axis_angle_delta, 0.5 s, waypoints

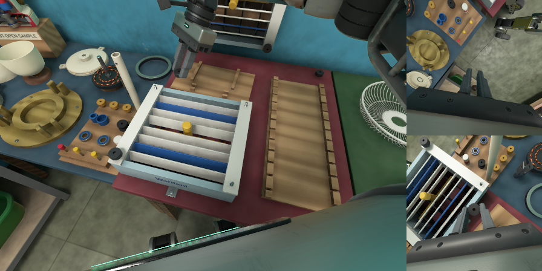R 524 -50 122, -18 44 -88, 93 38 0, 26. L 340 349 277, 0 0 -100, -100 0 0, 13. Base. Head -13 57. Camera 108 -16 438, 52 -12 -84, -23 -97 0

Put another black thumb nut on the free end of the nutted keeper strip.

right position: 0.3 6.8 -0.4; rotation: 0.00 -0.01 1.00 19.2; gripper: 0.0
left position: 0.0 0.0 0.0
base: 0.0 0.0 0.0
